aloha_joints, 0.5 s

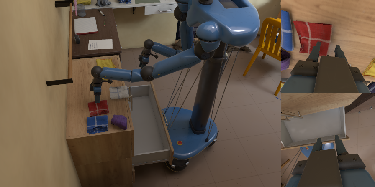R joints 15 -20 132 4 -99 -14, 343 -270 791, 24 1 -97, 0 -100 -1, 45. L joints -14 52 43 -4 -90 15, 710 69 846, 10 4 -99, 1 -100 -4, 50. Torso joints 611. Base. Camera 643 1333 2124, -13 -70 -71, -98 17 1
[-0.253, 0.901, 0.753, -0.070, -1.564, 0.253, 0.53, 0.262, -0.352, 2.310, 0.070, -1.730, -0.245, 0.48, 0.611, 0.000, 0.000, 0.000]

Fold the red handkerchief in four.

[-0.255, 0.892, 0.682, -0.073, -1.479, 0.270, 0.53, 0.262, -0.351, 2.310, 0.071, -1.730, -0.245, 0.48, 0.611, 0.000, 0.000, 0.000]
